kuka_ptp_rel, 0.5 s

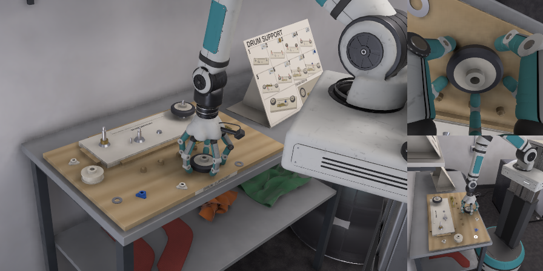R joints 19 51 119 0 9 -53, 442 -133 30, 0 0 -100, 83 55 0, 91, tips 0 -54 147, 51 -17 146, 32 43 146, -31 43 147, -51 -17 146. Torso joints 858. Base. Camera 43 900 748, 32 -81 -50, -91 -40 7

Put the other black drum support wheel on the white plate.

GRIP(77.5)
SET_thumb({thumb_x 0.0, thumb_y 7.2, thumb_z 0.0})
SET_index({index_x -5.7, index_y 2.5, index_z 0.0})
SET_middle({middle_x -4.4, middle_y -5.5, middle_z 0.0})
SET_ring({ring_x 4.4, ring_y -6.1, ring_z 0.0})
SET_little({little_x 5.9, little_y 2.1, little_z 0.0})
